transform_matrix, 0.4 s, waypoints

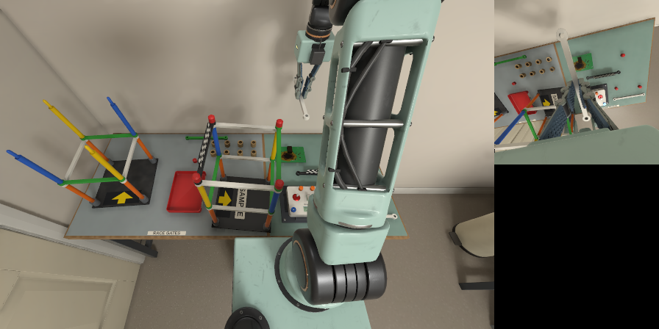R 567 -53 365, 0 0 -100, 5 -100 0, 11. Base. Head 0 57. Camera -10 135 808, 54 0 -84, 0 -100 0
matrix: 0.999 0.048 0.003 0.567 0.048 -0.999 -0.001 -0.053 0.003 0.001 -1.000 0.365; gripper: 0.011
base: 0.000 0.000 0.000
head: -0.002 1.002

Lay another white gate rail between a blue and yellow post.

matrix: 0.998 0.058 -0.004 0.538 0.058 -0.998 0.000 0.080 -0.004 0.000 -1.000 0.422; gripper: 0.000
head: -0.003 1.000
